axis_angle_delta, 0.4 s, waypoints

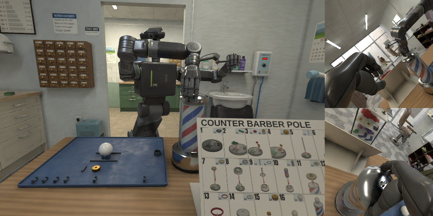R 585 -86 300, 4 2 -100, 77 -64 2, 96, tips 15 -18 120, 21 112 121, 4 113 122, -12 108 121, -29 104 102. L 443 269 426, 48 -51 -71, -39 60 -69, 16, tips 15 -31 124, 21 -62 125, 4 -62 126, -12 -62 122, -28 -65 109. Base. Camera 1103 -502 397, -87 45 -22, 45 89 2

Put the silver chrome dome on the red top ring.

right position: -0.1 -0.1 -0.4; rotation: 0.88 0.47 0.11 0.7; thumb: -0.3 1.4 0.3; index: -0.1 -1.6 0.5; middle: 0.0 -0.9 0.2; ring: 0.1 -0.8 0.2
left position: 0.0 -0.1 0.0; rotation: 0.93 0.25 0.28 0.1; thumb: 0.0 0.0 0.0; index: 0.0 0.0 0.0; middle: 0.0 0.0 0.0; ring: 0.0 0.0 0.0; little: 0.0 0.0 0.0
base: 0.0 0.0 0.0
